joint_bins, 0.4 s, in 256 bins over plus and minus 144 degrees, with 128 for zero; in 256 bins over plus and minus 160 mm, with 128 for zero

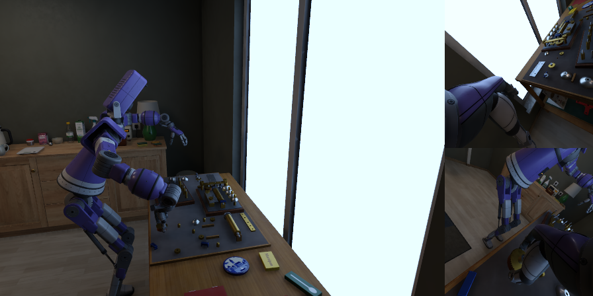R joints 67 87 -67 75 125 -86 -131, 303 -495 63, 0 0 -100, -33 94 0, 25, tips 15 18 124, 16 72 125, 6 44 64, -10 42 56. L joints 103 89 -77 96 106 -55 -28, 473 432 208, 1 0 -100, -87 50 0, 96, tips 15 12 123, 21 -106 124, 4 -106 125, -13 -107 122. Torso joints 426. Base. Camera 294 -1657 748, 24 93 -27, 97 -25 0

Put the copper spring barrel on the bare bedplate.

128 132 130 146 128 137 143 26 128 128 128 128 128 128 128 128 127 128 129 127 128 128 128 128 128 128 128 255 128 128 128 128 128 128 128 128 128 128 128 128 128 128 128 128
